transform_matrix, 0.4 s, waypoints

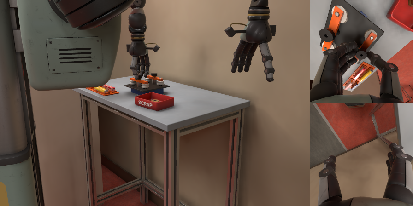R 563 61 183, 0 0 -100, 0 100 0, 126, tips 0 -75 145, 23 74 147, 0 74 147, -23 74 147. L 342 588 91, 1 0 -100, -65 -76 0, 25, tips 0 22 145, 23 -19 146, 0 -21 146, -23 -18 147. Base. Camera 24 -720 353, 27 92 -28, 96 -29 -1
right matrix: -1.000 0.000 -0.002 0.563 0.000 1.000 -0.002 0.061 0.002 -0.002 -1.000 0.183; gripper: 0.126; thumb: 0.000 -0.075 0.145; index: 0.023 0.074 0.147; middle: 0.000 0.074 0.147; ring: -0.023 0.074 0.147
left matrix: 0.762 -0.647 0.007 0.342 -0.647 -0.763 -0.002 0.588 0.007 -0.003 -1.000 0.091; gripper: 0.025; thumb: 0.000 0.022 0.145; index: 0.023 -0.019 0.146; middle: 0.000 -0.021 0.146; ring: -0.023 -0.018 0.147
base: 0.000 0.000 0.000

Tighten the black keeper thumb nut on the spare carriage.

right matrix: -1.000 0.000 -0.001 0.562 0.000 1.000 -0.001 0.061 0.001 -0.001 -1.000 0.183
left matrix: -0.018 -1.000 0.009 0.342 -1.000 0.018 -0.003 0.589 0.003 -0.009 -1.000 0.091; gripper: 0.006; thumb: 0.000 -0.011 0.126; index: 0.023 -0.002 0.139; middle: 0.000 -0.002 0.139; ring: -0.023 0.000 0.139
